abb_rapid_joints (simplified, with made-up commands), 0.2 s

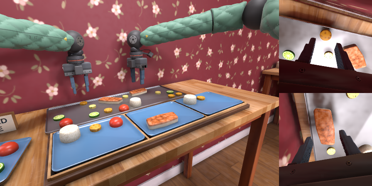R joints 115 39 -116 89 -71 81 -57, 871 -233 936, 0 0 -100, -98 -19 0, 60. L joints 108 25 -106 82 -73 84 -126, 889 53 935, 0 0 -100, 0 -100 0, 44. Torso joints 495. Camera 194 133 1115, 83 -46 -31, -50 -87 -5
T_ROB_R: MoveAbsJ [114.8,38.5,-115.7,88.8,-70.9,80.9,-56.7], v10, fine, tool0;
T_ROB_R: g_MoveTo 60.2;
T_ROB_L: MoveAbsJ [107.9,24.7,-106.0,81.8,-73.2,84.0,-126.1], v10, fine, tool0;
T_ROB_L: g_MoveTo 43.9;
Set_torso [494.9];

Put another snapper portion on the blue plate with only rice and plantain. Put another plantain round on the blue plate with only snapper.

T_ROB_R: MoveAbsJ [113.2,38.7,-115.9,89.3,-72.1,79.5,-56.3], v150, fine, tool0;
T_ROB_L: MoveAbsJ [106.2,24.7,-106.5,82.2,-74.5,82.5,-125.6], v150, fine, tool0;
